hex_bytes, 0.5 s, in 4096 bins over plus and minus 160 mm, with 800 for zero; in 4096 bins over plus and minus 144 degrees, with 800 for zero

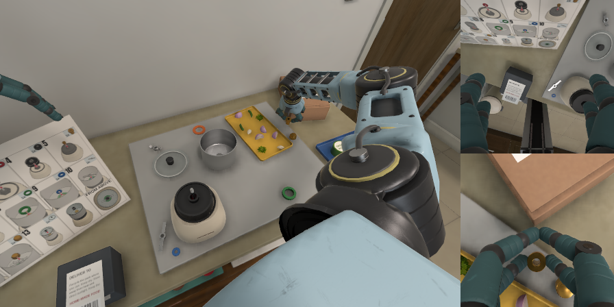R 241 589 682, 21 90 38, 87 0 -49, 0, tips 19 -4 131, 19 8 131, -19 17 131, -19 -19 131. L -382 273 281, 0 100 0, 69 0 72, 112, tips 19 66 131, 19 -66 131, -19 -66 131, -19 66 131. Base. Head -46 50. Camera 653, 0 77 63, 100 0 0

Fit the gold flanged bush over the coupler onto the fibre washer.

8268037B1800800800FF1800800800800813800800800800800800800800800800800800800000800800800800800800800800800800800800800800800800800
